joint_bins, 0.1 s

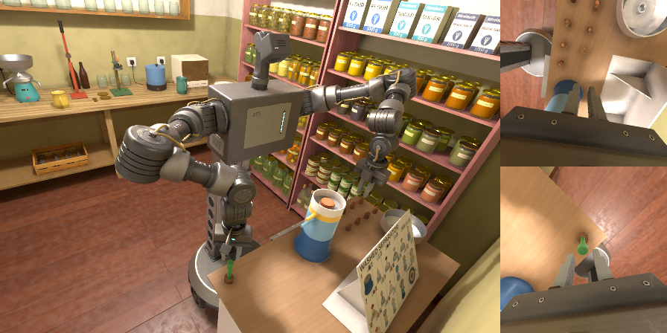R joints 109 47 -125 126 -66 -1 18, 419 -324 993, 0 0 -100, -55 -84 0, 34. L joints 120 27 -119 111 -67 20 86, 495 206 1108, 0 0 -100, 100 8 0, 16. Torso joints 815. Base. Camera 847 -634 1685, -65 52 -55, 57 82 11

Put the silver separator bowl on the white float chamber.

128 128 128 128 128 127 128 78 125 136 122 125 129 123 117 37 129 128 128 128
